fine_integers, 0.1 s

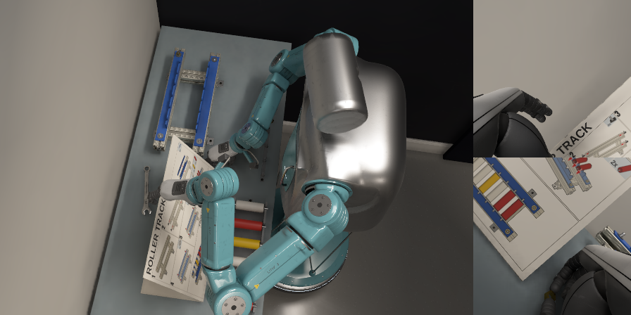R 352 -40 775, 0 0 -100, 98 17 0, 3, tips 18 33 106, 19 59 107, 7 44 74. L 419 236 1142, 0 0 -100, -100 0 0, 96, tips 15 12 123, 21 -106 124, 4 -106 125. Base. Camera 262 657 2365, 2 -42 -91, -99 -14 4
35231,-4033,77476,-20185,-24072,-67,313,1778,3314,10569,1863,5882,10655,659,4371,7354,41914,23604,114217,22216,-22210,-1,9600,1523,1199,12310,2117,-10568,12423,411,-10621,12529,0,0,0

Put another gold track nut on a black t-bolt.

35119,-4110,77343,-20163,-24063,31,0,1781,3701,10414,1876,5575,10546,657,4366,7103,41923,23595,114222,22213,-22212,-4,9600,1523,1199,12310,2117,-10567,12424,411,-10620,12530,-16,-18,0
